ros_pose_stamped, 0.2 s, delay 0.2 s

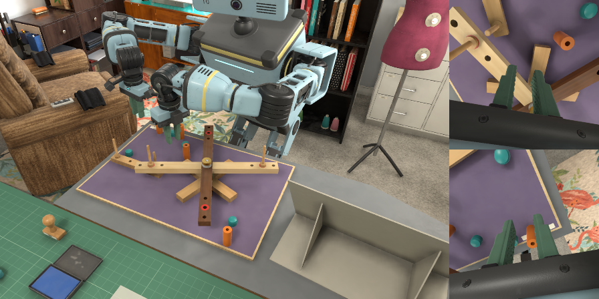R 455 -211 144, 1 -1 -100, -3 -100 1, 25. L 500 8 155, 0 0 -100, -98 22 0, 21. Base. Camera 1097 658 798, -63 -47 -62, -60 80 1
right_pose: {position: {x: 0.4555, y: -0.2107, z: 0.1435}, orientation: {x: 1.000, y: -0.015, z: 0.003, w: 0.004}}
right_gripper: {position: 0.0249}
left_pose: {position: {x: 0.5003, y: 0.0075, z: 0.1547}, orientation: {x: 0.625, y: -0.780, z: -0.001, w: 0.002}}
left_gripper: {position: 0.0215}
base: {forward: 0.0000, left: 0.0000, turn_left: 0.000}

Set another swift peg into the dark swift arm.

right_pose: {position: {x: 0.4555, y: -0.2107, z: 0.1432}, orientation: {x: 1.000, y: -0.015, z: 0.003, w: 0.004}}
left_pose: {position: {x: 0.5431, y: -0.0356, z: 0.1478}, orientation: {x: 0.340, y: -0.940, z: 0.001, w: 0.000}}
